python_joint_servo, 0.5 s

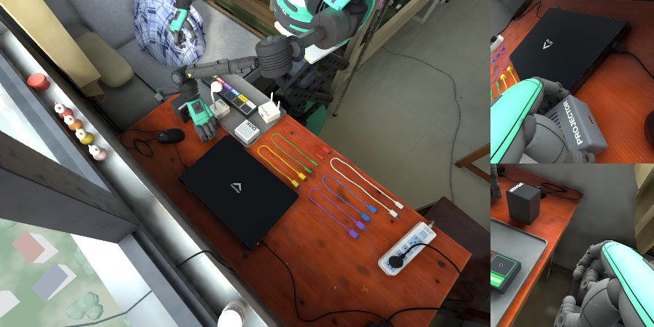R joints 27 80 -25 123 82 -47 27, 464 -225 107, -9 36 -93, 97 25 0, 15, tips 17 26 106, 17 68 108, 6 44 74, -10 40 66, -21 39 60. L joints 105 10 -120 62 84 -95 139, 599 154 44, 0 1 -100, -3 -100 -1, 69, tips 17 -5 125, 21 -89 125, 4 -89 125, -13 -89 122, -27 -91 109. Torso joints 211. Base. Camera 695 702 878, -18 -37 -91, -86 51 -3
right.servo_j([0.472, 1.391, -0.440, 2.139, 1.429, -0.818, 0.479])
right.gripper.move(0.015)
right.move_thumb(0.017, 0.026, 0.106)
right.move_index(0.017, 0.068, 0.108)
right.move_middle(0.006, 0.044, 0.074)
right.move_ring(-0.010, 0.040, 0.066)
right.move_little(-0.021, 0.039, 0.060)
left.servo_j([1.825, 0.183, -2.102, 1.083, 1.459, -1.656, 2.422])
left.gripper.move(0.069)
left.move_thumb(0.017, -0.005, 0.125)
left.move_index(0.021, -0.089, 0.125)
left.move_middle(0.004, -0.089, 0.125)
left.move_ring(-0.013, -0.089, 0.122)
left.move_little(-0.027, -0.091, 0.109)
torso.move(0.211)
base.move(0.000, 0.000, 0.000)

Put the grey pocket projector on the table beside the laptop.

right.servo_j([0.470, 1.393, -0.440, 2.139, 1.430, -0.816, 0.479])
right.gripper.move(0.014)
right.move_ring(-0.010, 0.040, 0.065)
left.servo_j([1.802, 0.175, -2.104, 1.066, 1.449, -1.644, 2.423])
left.gripper.move(0.054)
left.move_thumb(0.019, -0.064, 0.107)
left.move_index(0.020, -0.056, 0.120)
left.move_middle(0.005, -0.070, 0.122)
left.move_ring(-0.012, -0.080, 0.121)
left.move_little(-0.027, -0.091, 0.108)
